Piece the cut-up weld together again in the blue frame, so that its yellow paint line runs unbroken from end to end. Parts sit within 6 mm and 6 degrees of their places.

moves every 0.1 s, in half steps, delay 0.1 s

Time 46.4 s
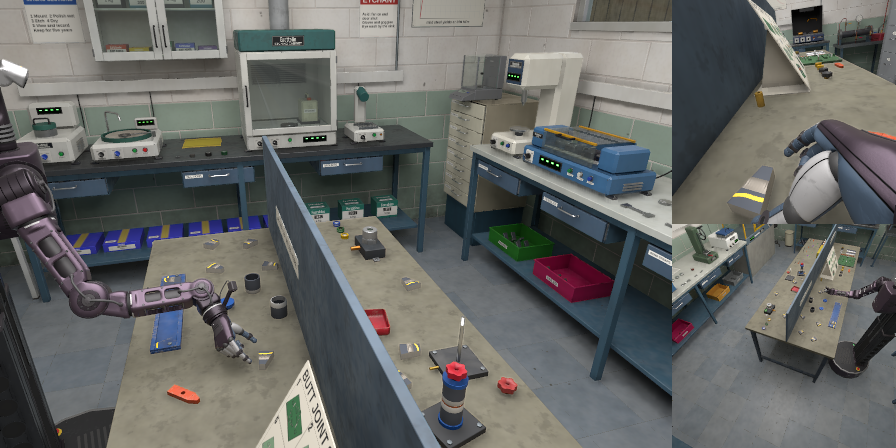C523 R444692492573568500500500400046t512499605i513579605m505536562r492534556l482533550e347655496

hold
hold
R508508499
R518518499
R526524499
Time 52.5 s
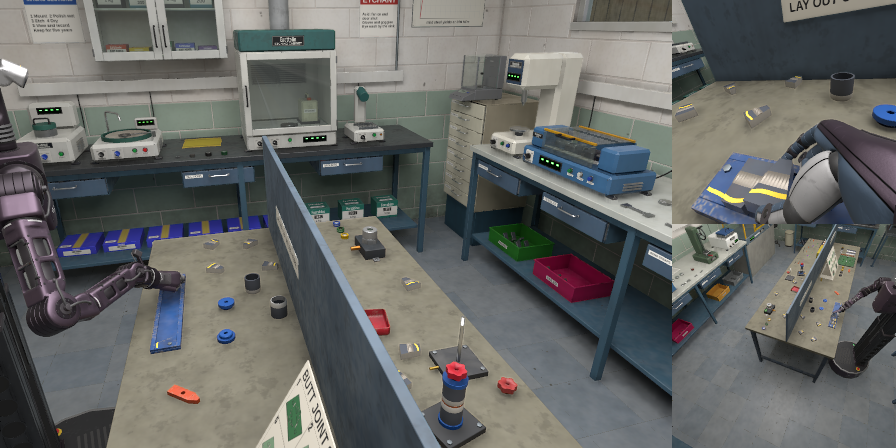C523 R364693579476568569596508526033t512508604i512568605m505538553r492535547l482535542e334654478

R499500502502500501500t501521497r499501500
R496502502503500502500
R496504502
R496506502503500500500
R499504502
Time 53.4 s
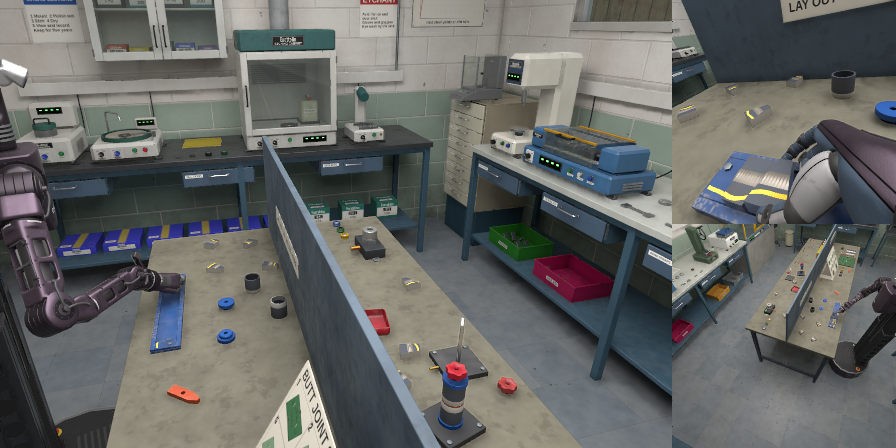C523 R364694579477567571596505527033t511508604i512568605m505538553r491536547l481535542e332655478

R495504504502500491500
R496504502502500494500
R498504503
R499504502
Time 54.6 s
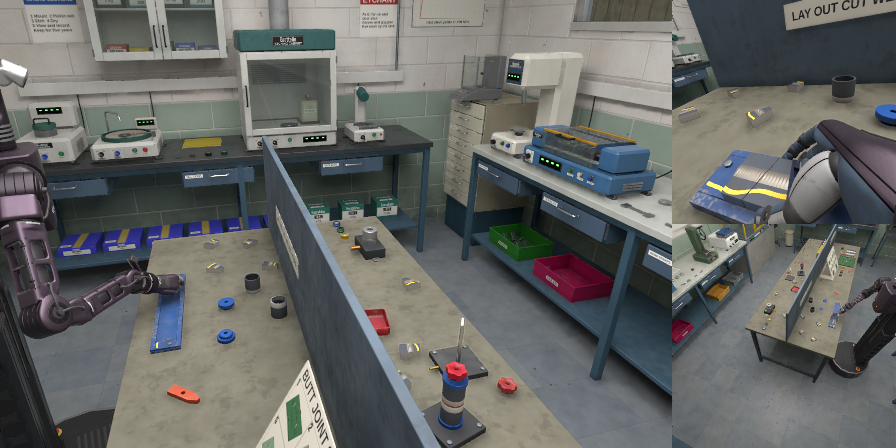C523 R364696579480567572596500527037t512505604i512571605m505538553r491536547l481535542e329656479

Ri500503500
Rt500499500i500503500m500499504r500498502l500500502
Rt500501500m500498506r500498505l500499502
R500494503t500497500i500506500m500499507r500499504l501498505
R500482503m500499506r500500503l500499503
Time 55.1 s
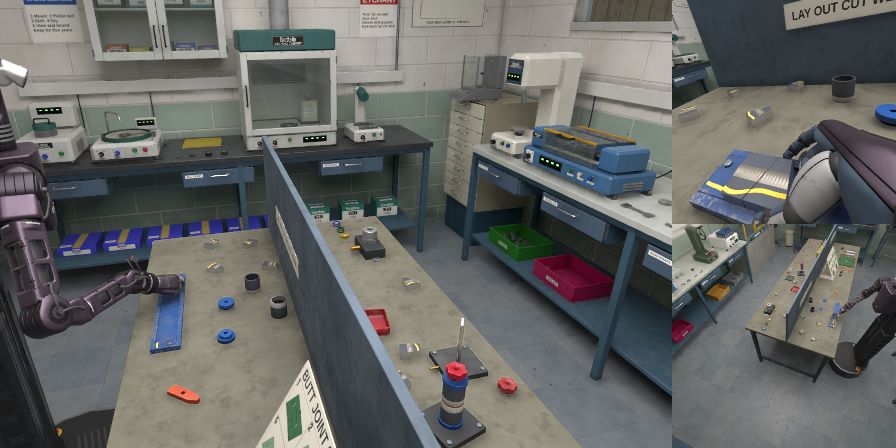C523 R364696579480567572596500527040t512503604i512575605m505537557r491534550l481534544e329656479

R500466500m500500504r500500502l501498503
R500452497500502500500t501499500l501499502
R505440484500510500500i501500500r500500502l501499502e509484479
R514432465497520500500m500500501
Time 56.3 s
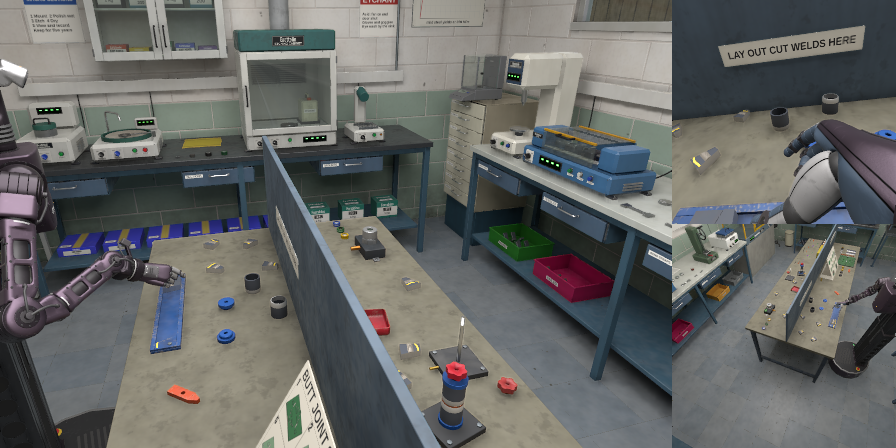C523 R372677559506568573600500492046t513499604i513579605m505536562r491534556l482533550e320650466

hold
hold
hold
hold
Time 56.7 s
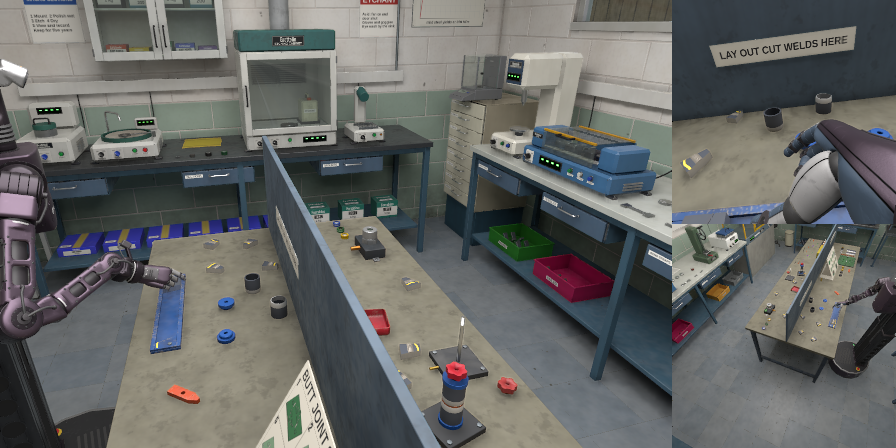C523 R372677559507568573599500490046t513499604i513579605m505536562r491534556l482533550e319651467

hold
R499502504
hold
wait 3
B501504499
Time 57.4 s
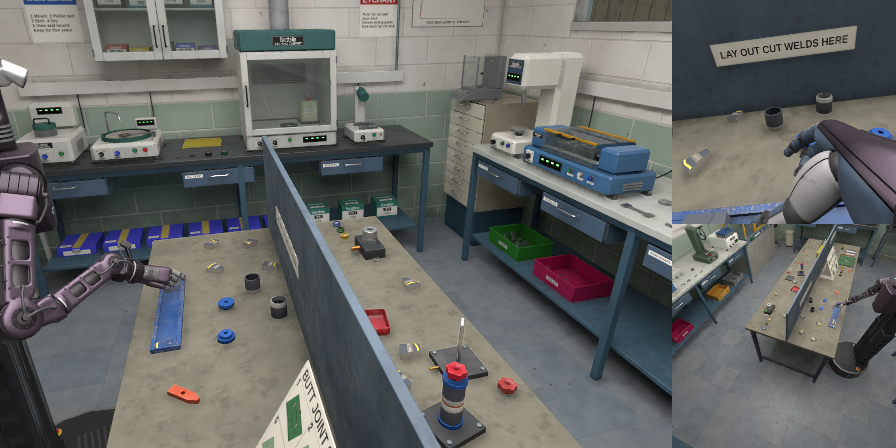C523 R372677559507568573599500490046t513499604i513579605m505536562r491534556l482533550e319651467

B502510496
B503517494
B503523491
B505530489
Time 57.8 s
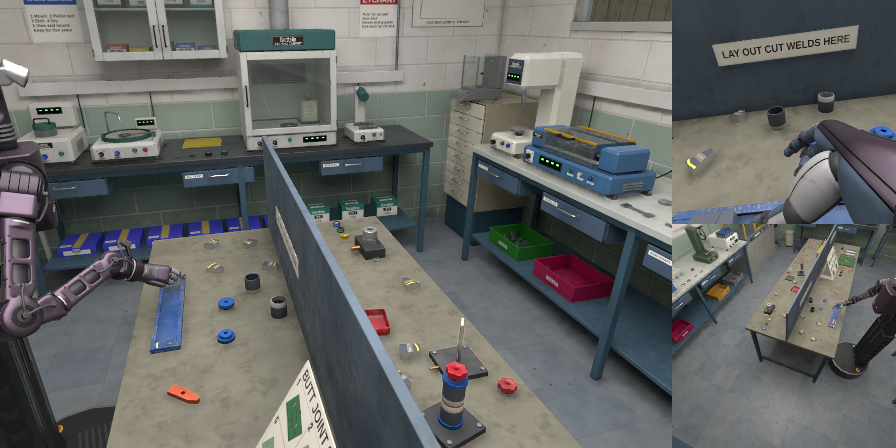C523 R370677563509568573599500488046t513499604i513579605m505536562r491534556l482533550e316651473

B506537486
B507543484
B508548482
B509553481
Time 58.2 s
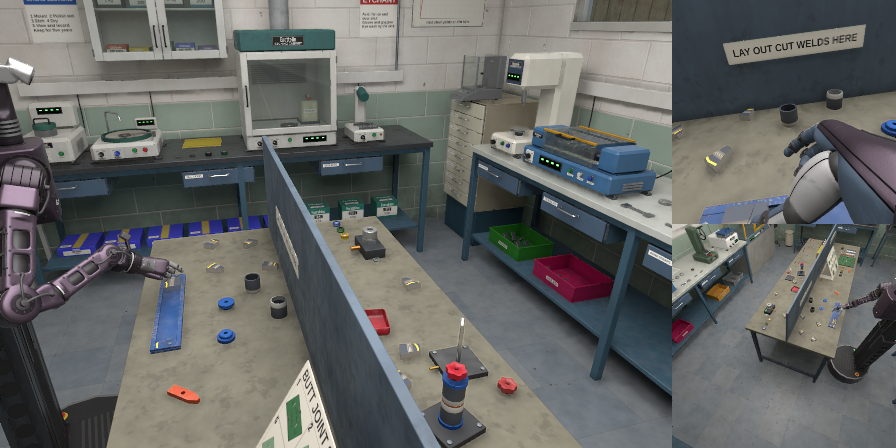C523 R365677576512568572599500484046t513499604i513579605m505536562r491534556l482533550e306651488

B510557479
B511562477
B512565476
B512568475
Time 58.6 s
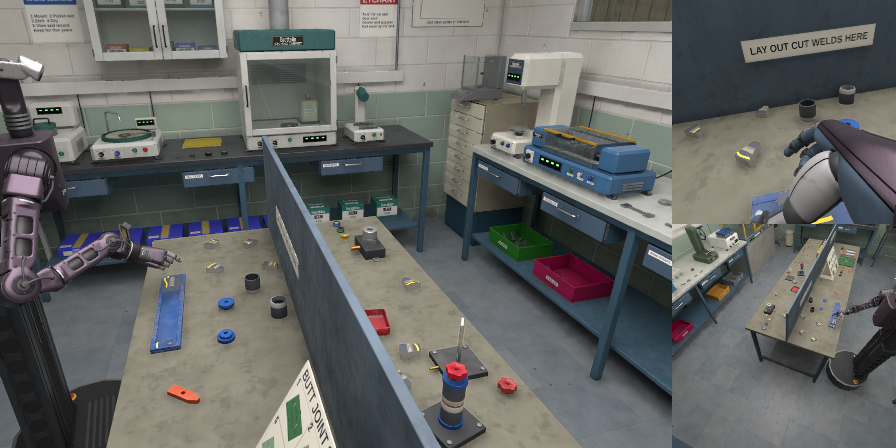C523 R358677594517568571597500477046t513499604i513579605m505536562r491534556l482533550e294651510

B513569474
B513571473
B513572473
B513572473
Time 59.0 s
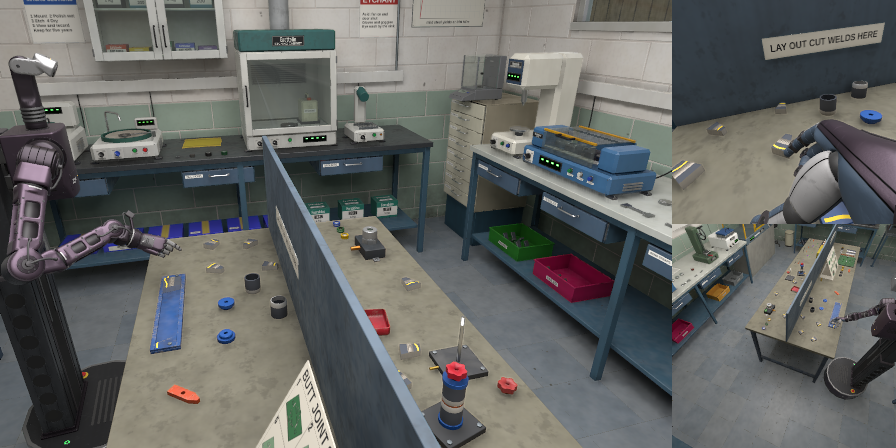C523 R352677616522568570595500470046t513499604i513579605m505536562r491534556l482533550e281651538

B513572473
B513571473
B512569475
B512566476
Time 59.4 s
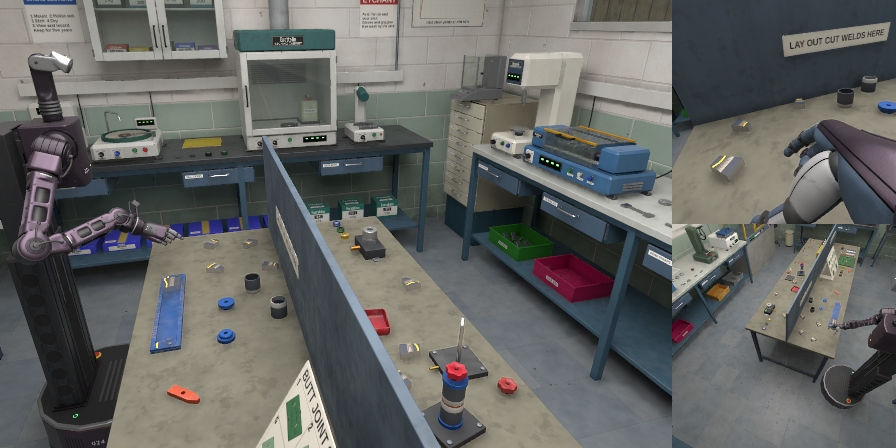C523 R348677639528568568593500462046t513499604i513579605m505536562r491534556l482533550e271651566

B511563476
B511558478
B510555480
B509551481
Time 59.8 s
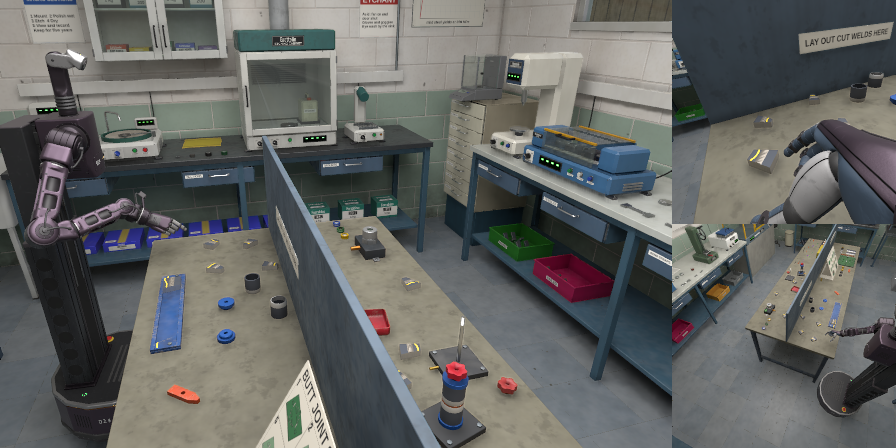C523 R346677659532568566590500456046t513499604i513579605m505536562r491534556l482533550e264651591

B507544483
B506538486
B505532488
B505527490
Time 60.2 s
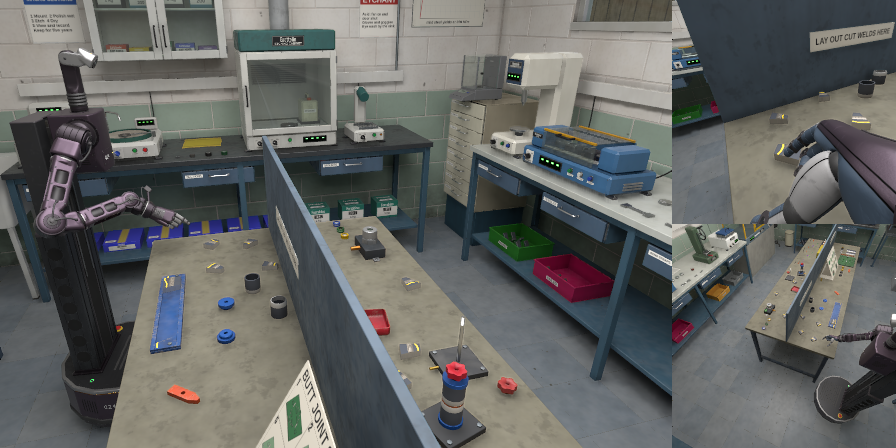C523 R345677672535568564588500452046t513499604i513579605m505536562r491534556l482533550e260651607

B503520493
B502513496
B501506498
B502504497
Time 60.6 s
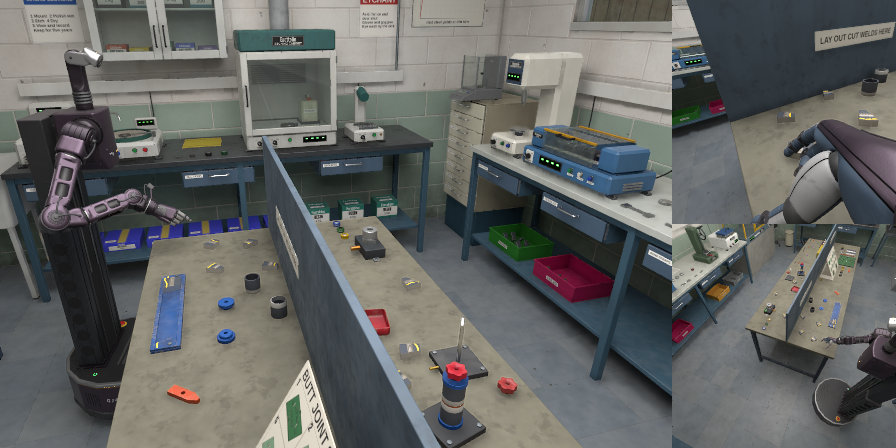C523 R345677677536568563587500451046t513499604i513579605m505536562r491534556l482533550e259651614

B505507493
B510515486
B516522480
B520529474
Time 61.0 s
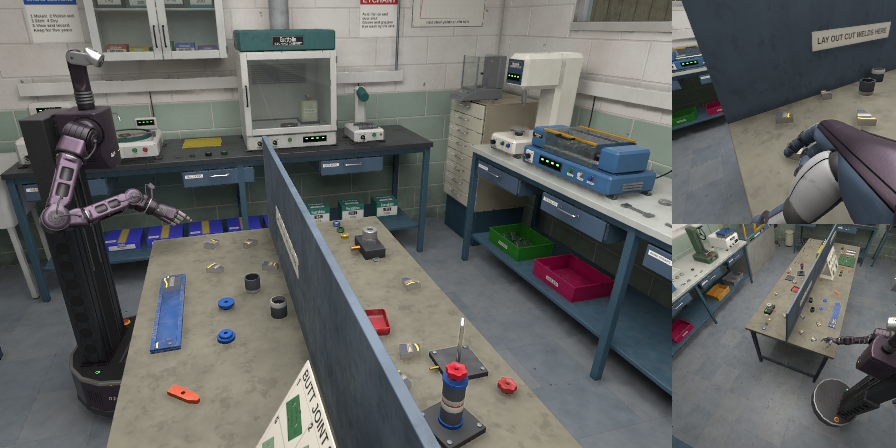C523 R347677678539568562585500447046t513499604i513579605m505536562r491534556l482533550e259651620

B524535469
B528540464
B532544460
B535548456
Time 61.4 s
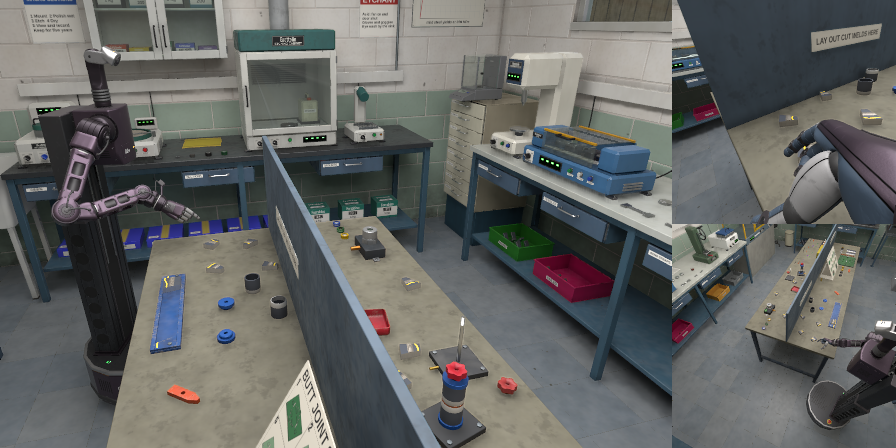C523 R354677686545568558579500439046t513499604i513579605m505536562r491534556l482533550e261651636

B538552452
B540554450
B541556448
B542557447
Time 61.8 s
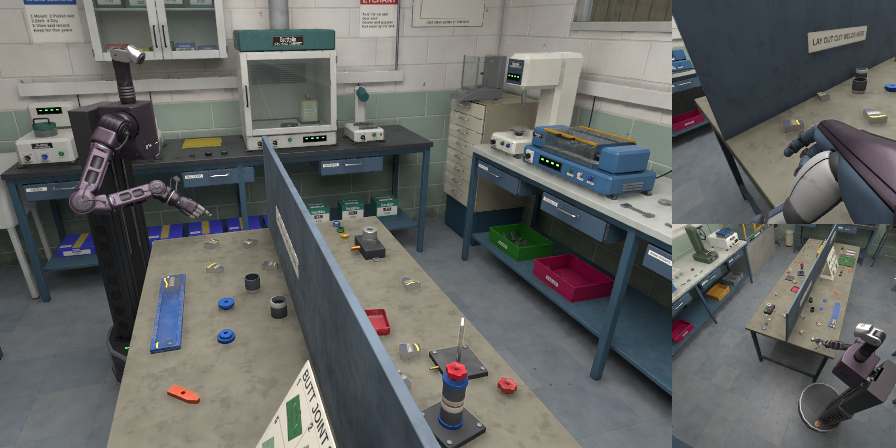C523 R366677694553568550569500428046t513499604i513579605m505536562r491534556l482533550e266651659

B543558447
B542556448
B540555449
B539554450
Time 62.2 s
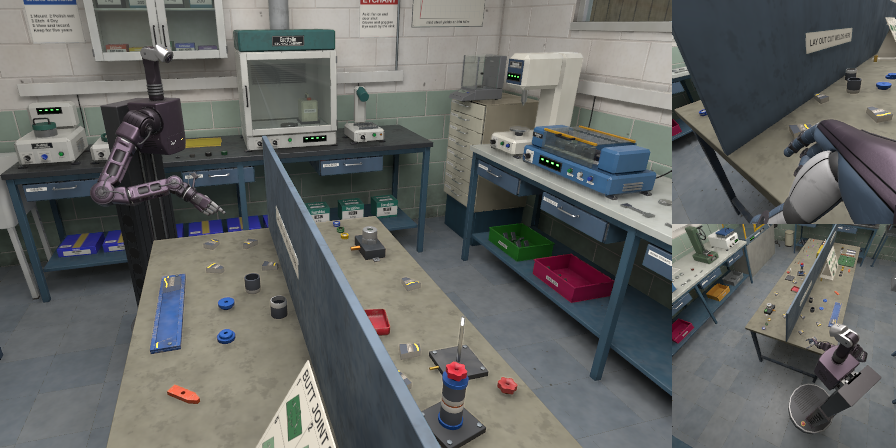C523 R380677701560568541557500418046t513499604i513579605m505536562r491534556l482533550e275651682

B537552453
B535548456
B531543460
B527538465
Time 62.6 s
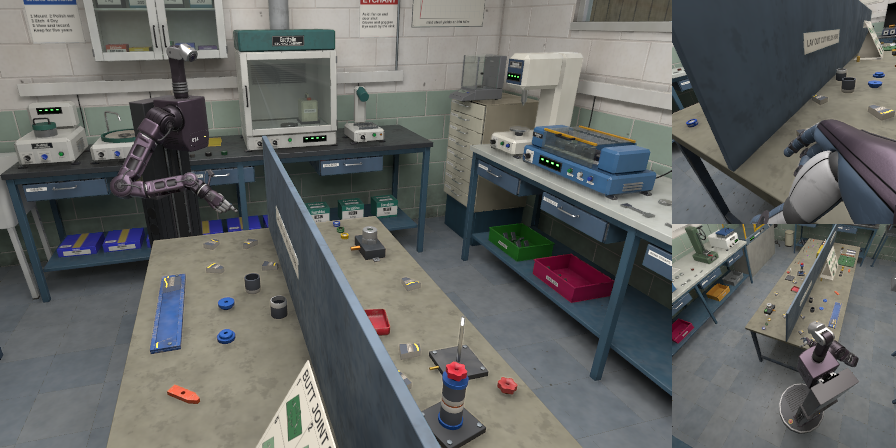C523 R392677706565568533545500411046t513499604i513579605m505536562r491534556l482533550e286651700

B524533470
B519527476
B514521481
B510514487
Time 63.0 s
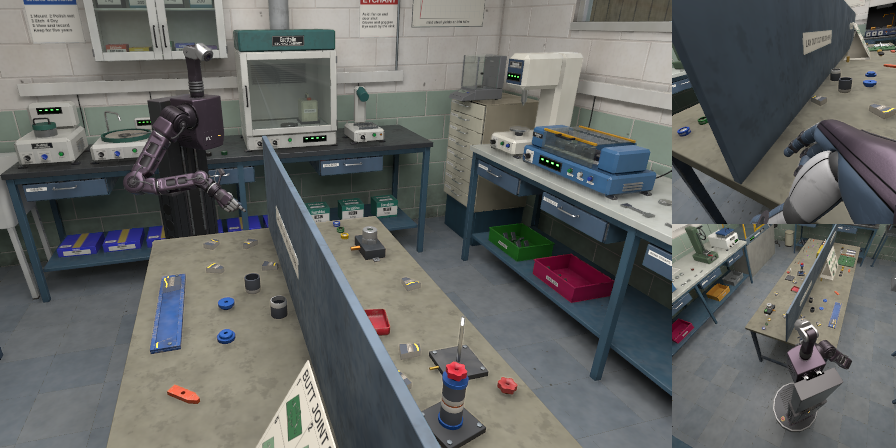C523 R399677707567568528538500408046t513499604i513579605m505536562r491534556l482533550e293651710

B505507493
hold
hold
hold
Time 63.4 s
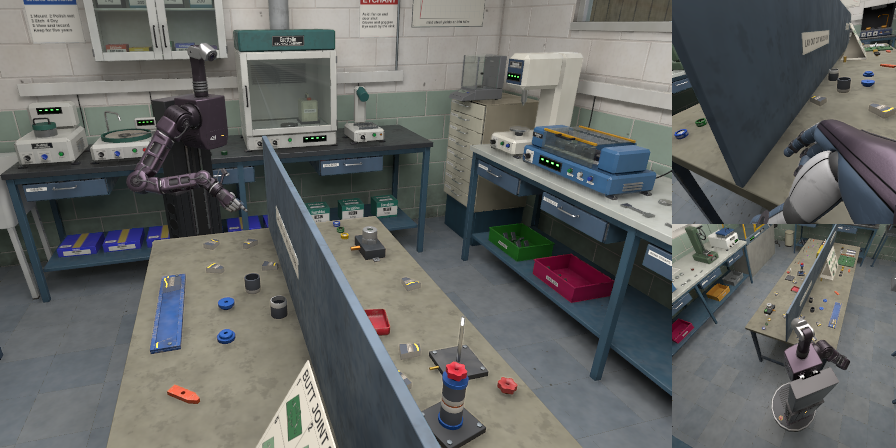C523 R400677707568568527537500407046t513499604i513579605m505536562r491534556l482533550e294651711

hold
hold
hold
hold
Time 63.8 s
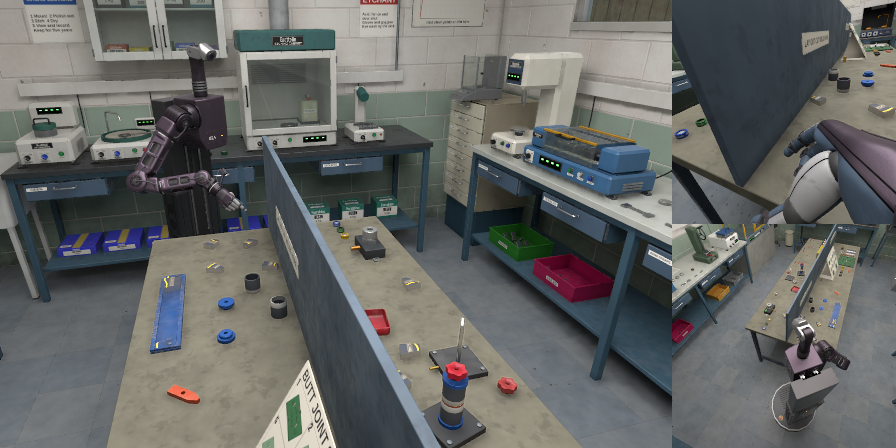C523 R400677707568568527537500407046t513499604i513579605m505536562r491534556l482533550e294651711

R500500500
R492496491500506500500
R483492480500514500500
R471492465499522502500
R461494455499528502500
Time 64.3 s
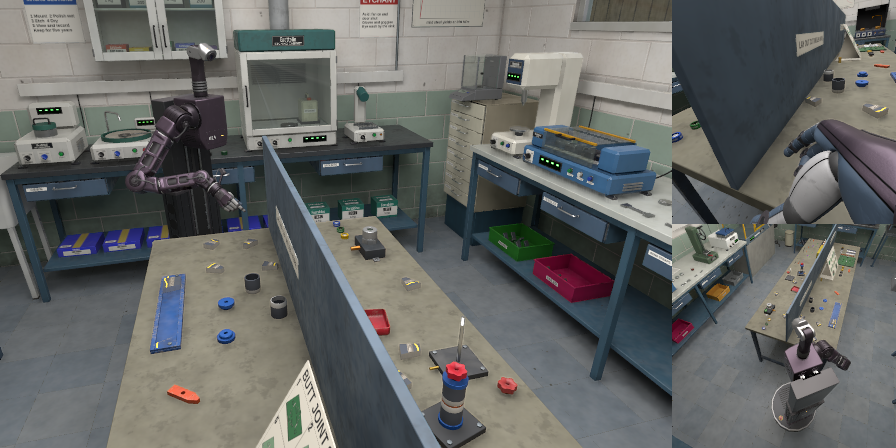C523 R398676704570568523532500405046t513499604i513579605m505536562r491534556l482533550e292650713

R453500447500534503500e473494525
R451504443500538503500e475496526
R450506440499538502500e480498530
R450508440499538502500e484502531
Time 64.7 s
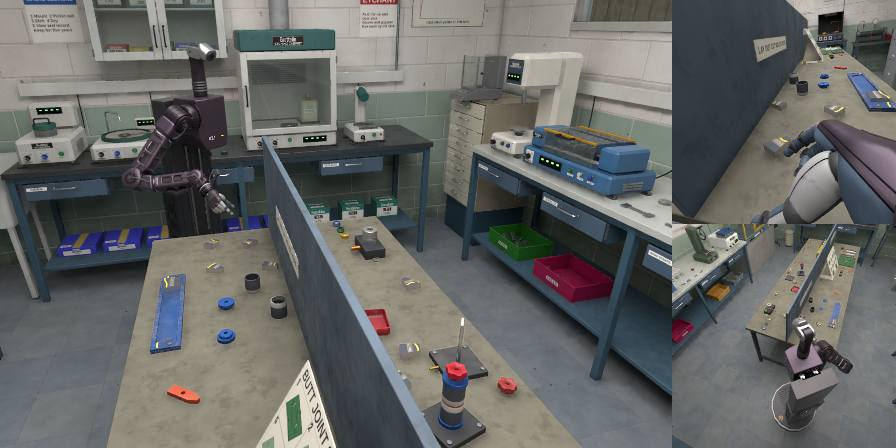C523 R388676692572569506508500400046t513499604i513579605m505536562r491534556l482533550e286649718

R450512440499538502500e490506530
R450518440500540503500e495508529
R450524440500538503500e501510528
R452530441500538503500e507514528
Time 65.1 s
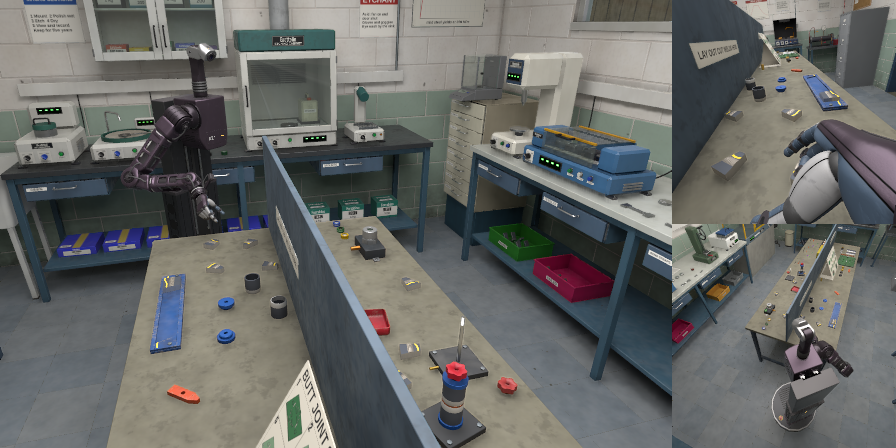C523 R377679679570570488482500402046t513499604i513579605m505536562r491534556l482533550e285650724

R457540447500534503500e511518526
R466546459499528502500e515518524
R478546473499518502500
R490538487499510502500
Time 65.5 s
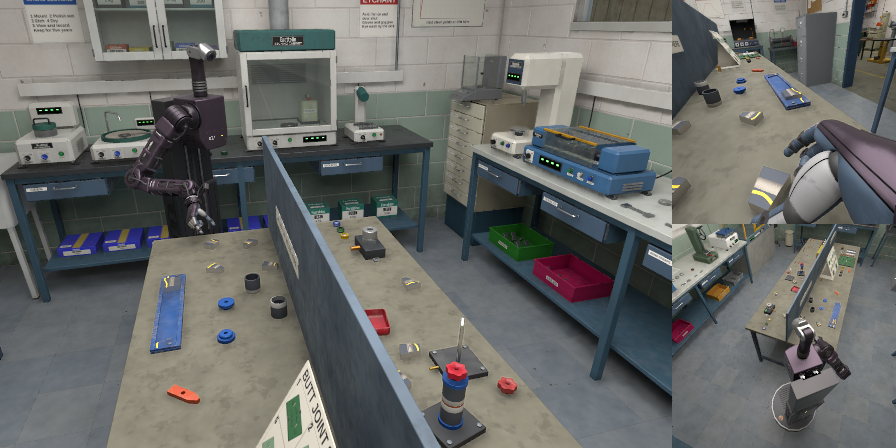C523 R369687669565571473461500408046t513499604i513579605m505536562r491534556l482533550e287654729

R498524496
hold
hold
hold
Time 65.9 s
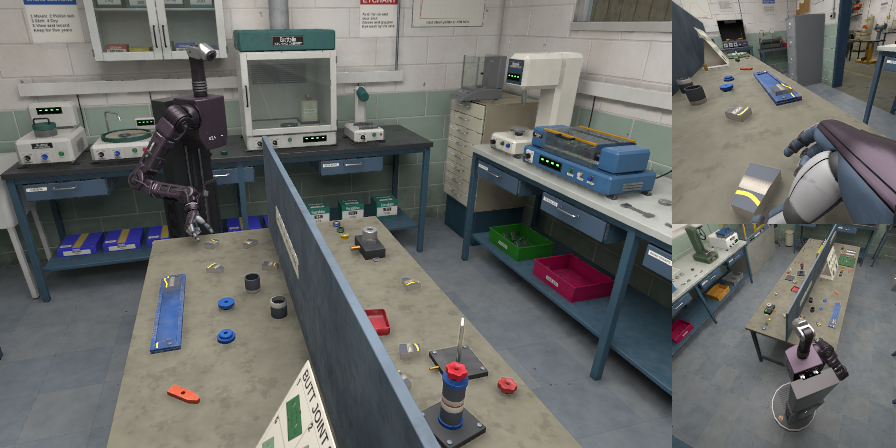C523 R368692667564571471459500409046t513499604i513579605m505536562r491534556l482533550e288655730

R512508497
R522518491
R530524487
R528522489t500501500i500499500
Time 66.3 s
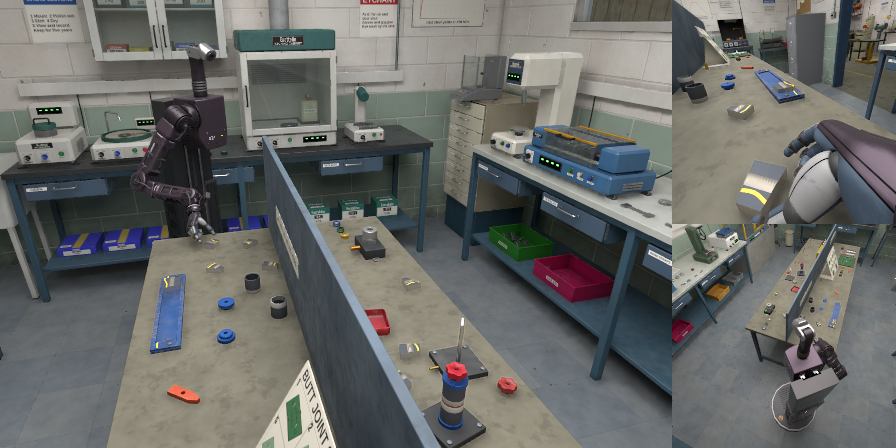C523 R371695666564571471459500409046t513499604i513579605m505536562r491534556l482533550e292657729

R523518493t500506501i500494501m500500499r500500499
R516514495501500498500t500503500i500497500m499500500r501500500
R510508497t500507501i500493501m500500499r500500499
Rt500498500i500502500m500500501r500499500
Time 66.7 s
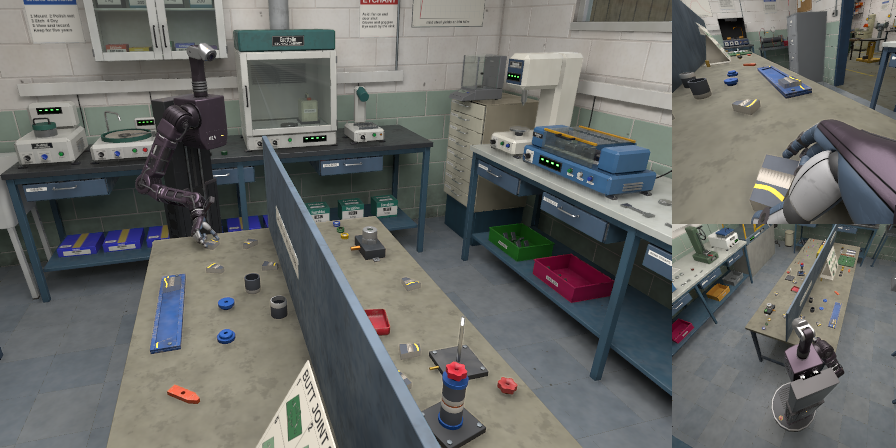C523 R375698664565571471459500409039t513504605i513575606m505536562r492534555l482533550e296659729

Rt500506500i500494500m500500499r500500499l500500499
Rt500501499i500499499m500500501r500500501l501500500
Rt500501499i500499499
Rt500498500r500500501l500500501
Rt500507500i500492500m500500499r500500499l500500499
Rt501516499i501484499m500500497r500500497l500500498
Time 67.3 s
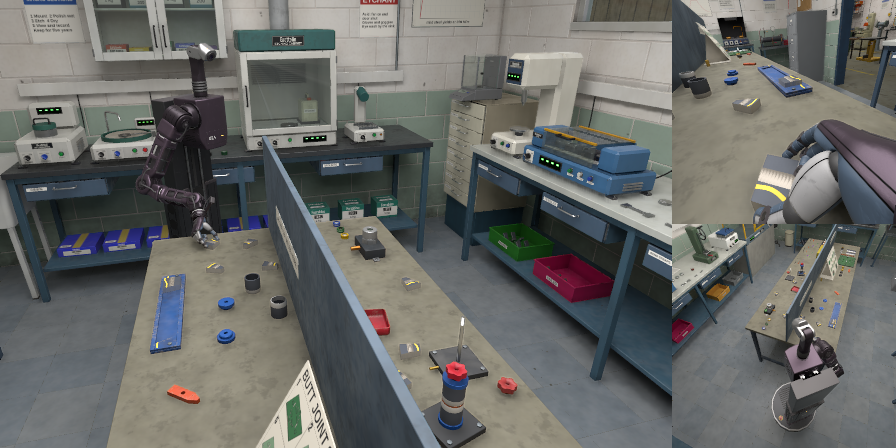C523 R375698664565571471459500409036t513506605i513572605m505536563r492534556l482533550e296659729

Rt500503500i500495500m500500499r500500499l501500500
Rt500504500i500495500l500500501
Rt500512499i501487499m500500499r500500499l500500499
Rt501521497i502480497m500500497r500500497l500500498
hold
Rt501521497i501479496m500500497l501500498
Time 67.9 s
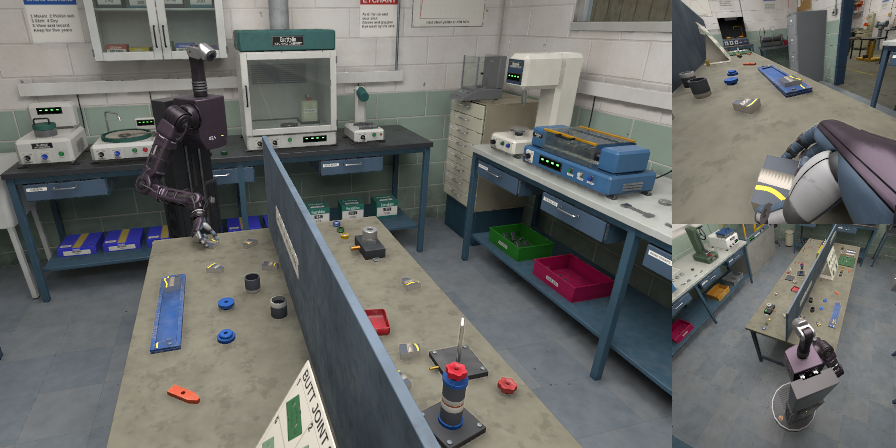C523 R375698664565571471459500409032t513508605i513569605m505536559r492534552l482533548e296659729

Ri501479496m500500497r500500498l501500498
Rr500500498
hold
Rm500500498r500500498l500500498
hold
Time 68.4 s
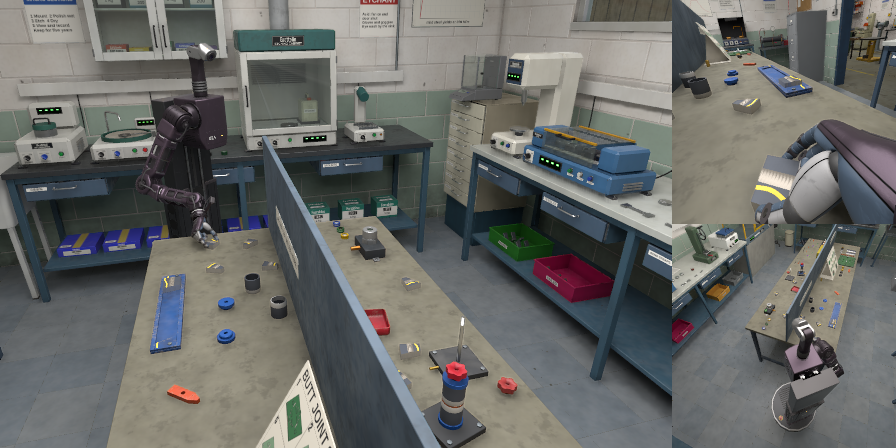C523 R375698664565571471459500409032t513508605i512569605m505536555r492533549l482533544e296659729

hold
Rm500501498r500501499l500501499
R500500500
hold
hold
Rr499501499l500501499
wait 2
R502486501e494494488
R502472501
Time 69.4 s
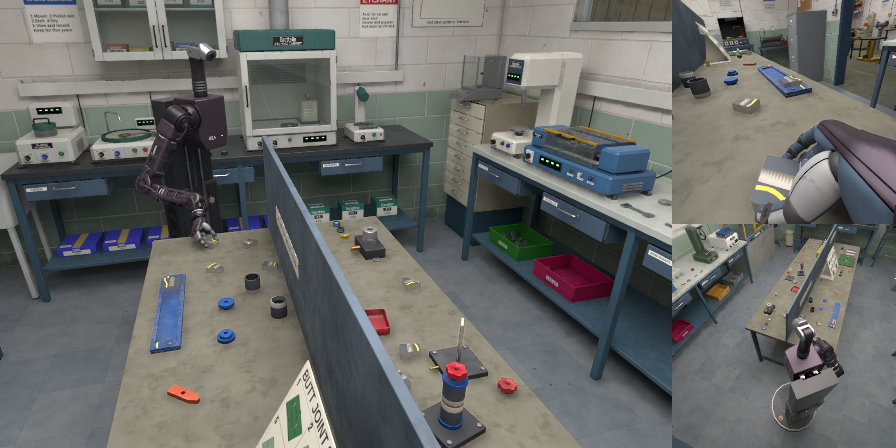C523 R375698664565571471459500409032t513508605i512569605m505537553r491535547l482535543e296659728

R503454500500498500500
R504442501500492500500
R509432502499482502500
R510434503499472502500e463454442
